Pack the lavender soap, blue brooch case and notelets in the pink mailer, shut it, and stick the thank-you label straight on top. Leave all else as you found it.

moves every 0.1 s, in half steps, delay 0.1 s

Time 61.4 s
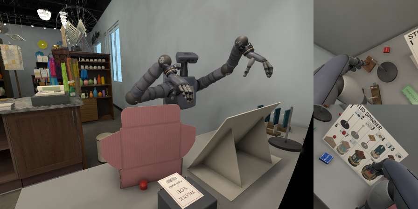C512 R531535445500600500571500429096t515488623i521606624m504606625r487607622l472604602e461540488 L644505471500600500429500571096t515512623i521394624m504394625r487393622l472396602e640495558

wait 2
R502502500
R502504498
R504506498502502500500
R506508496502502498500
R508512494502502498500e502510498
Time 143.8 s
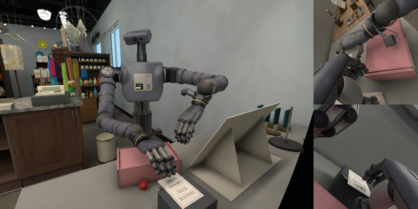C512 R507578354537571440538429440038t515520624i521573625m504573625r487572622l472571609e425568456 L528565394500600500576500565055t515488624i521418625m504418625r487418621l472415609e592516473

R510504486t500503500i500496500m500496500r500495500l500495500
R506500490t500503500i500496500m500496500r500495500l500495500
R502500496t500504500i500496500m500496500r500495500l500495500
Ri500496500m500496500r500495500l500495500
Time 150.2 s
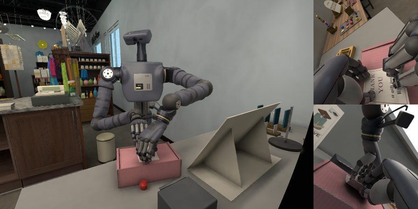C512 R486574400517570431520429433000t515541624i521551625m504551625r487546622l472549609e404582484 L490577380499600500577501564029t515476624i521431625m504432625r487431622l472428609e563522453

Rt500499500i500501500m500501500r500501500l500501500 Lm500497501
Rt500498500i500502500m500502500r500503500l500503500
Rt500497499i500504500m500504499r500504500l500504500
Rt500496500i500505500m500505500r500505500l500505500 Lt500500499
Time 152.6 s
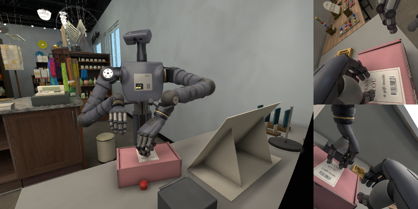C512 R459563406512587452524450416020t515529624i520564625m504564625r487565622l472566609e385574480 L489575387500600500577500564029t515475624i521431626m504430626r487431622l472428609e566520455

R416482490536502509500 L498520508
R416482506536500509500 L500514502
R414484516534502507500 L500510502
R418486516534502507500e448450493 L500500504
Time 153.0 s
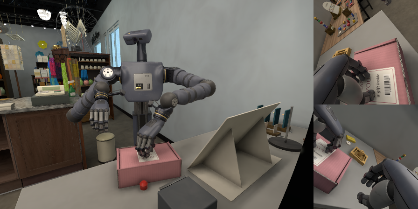C512 R440559406505597477525476406020t515529624i520564625m504564625r487565622l472566609e374564473 L488577389499600499577501564029t515475624i521431626m504431625r487431622l472428609e567522456

R426486512532500509500 L498490510i501499499
R444488507526500507500 L496484520e512480502
R464492503518500504500 L493484532e514484504
R484496502 L493496536e510496504
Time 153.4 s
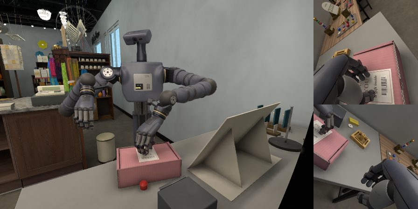C512 R425557409501600498525498403020t515529624i520564625m504564625r487565622l472566609e364554472 L487575392500600500577500564030t515475624i521431625m504430626r487431622l472428609e569520456

R496498500 L491512532i500500501
L494520518
L498520506
L500512502
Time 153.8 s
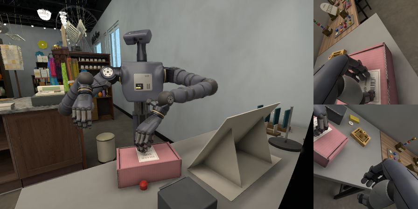C512 R424556409500600500525500403020t515529624i520564625m504564625r487565622l472566609e363553472 L486578397500600500577500564030t515475624i521430626m504431625r487431622l472428609e571520457

L502508502
L502498502i499500500
L502488502
L500482500
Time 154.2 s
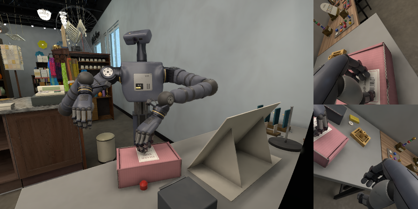C512 R424556409500600500525500403020t515529624i520564625m504564625r487565622l472566609e363553472 L486577398500600500577500564030t515475624i521431626m504430626r487431622l472428609e571521457

L500480500
L500488500
Li501500500
hold
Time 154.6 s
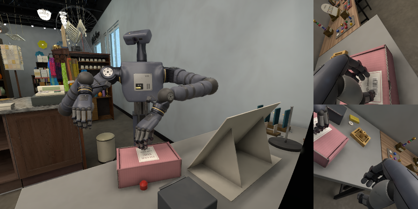C512 R424556409500600500525500403020t515529624i520564625m504564625r487565622l472566609e363553472 L486574398500600500577500564030t515475624i521431626m504430626r487431622l472428609e571519457

hold
hold
hold
L502500500
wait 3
Rt500491500i501509500m500509500r500509500l500510500 L502490502t500509500i500492500m500492500r500491500l500492500
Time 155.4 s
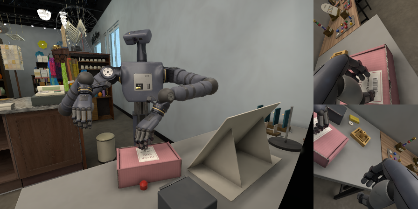C512 R424556409500600500525500403020t515529624i520564625m504564625r487565622l472566609e363553472 L486574397500600500577500564030t515475624i521431626m504430626r487431622l472428609e571519457

Rt500482500i501518500m500514500r500514500l500515500 L506478504t500517500i500483500m500485500r501487501l500484500
Rt500476501i500524500m500520501r500520500l500522499 L516468510500494500500t500524500i500477500m500481500r501480500l500481499
Rt500478500i500521499m500522500r500522500l500520498 L528462519500490500500m500483500r500484500l501487498
Ri500513500m500516500 L545456527500484500500r500488499
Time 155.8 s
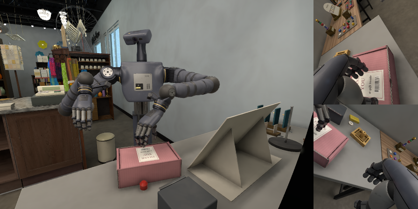C512 R424557409500600500525500403059t515509625i521585626m504582626r487582622l472586609e363553472 L489569399500600500575500566068t515495625i521411626m504413626r488413622l472409609e573517458

L557456535500478500500t500503500l500496499e555470537
Rl500502499 L565460542500476500500e559472545
Rl500501500 L567464544500476500500e557474549
L561468539500478498500e549482547
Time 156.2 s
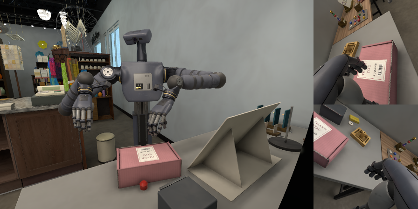C512 R424556409500600500525500403080t515499624i521595626m504594625r487594622l472595607e363553472 L502560407500600499563501578080t515501624i521406626m504406626r488405621l473406607e585512466

L551474533502480498500e539484541
L537480523502486500500
L522488513502492500500
L510494506
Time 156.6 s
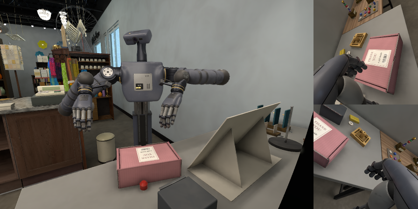C512 R424556409500600500525500403080t515499624i521595626m504594625r487594622l472595607e363553472 L512554413500600500552500585080t515501625i521406626m504406626r488405621l472406607e594508475

hold
hold
hold
hold
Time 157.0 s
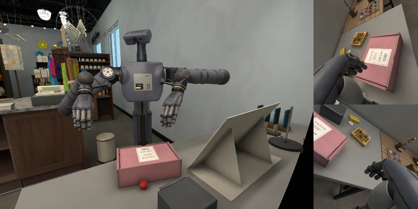C512 R424556409500600500525500403080t515499624i521595626m504594625r487594622l472595607e363553472 L513554414500600500552500586080t515501625i521406626m504406626r488405621l472406607e595508476

hold
hold
hold
hold
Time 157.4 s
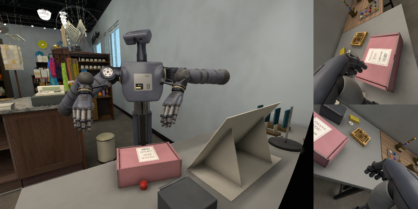C512 R424556409500600500525500403080t515499624i521595626m504594625r487594622l472595607e363553472 L513554414500600500552500586080t515501625i521406626m504406626r488405621l472406607e595508476

hold
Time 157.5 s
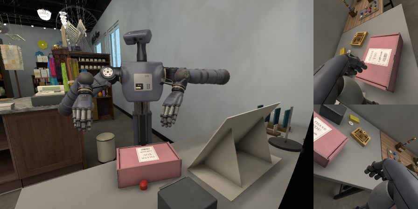C512 R424556409500600500525500403080t515499624i521595626m504594625r487594622l472595607e363553472 L513554414500600500552500586080t515501625i521406626m504406626r488405621l472406607e595508476

hold
hold
hold
hold
L500500500
done
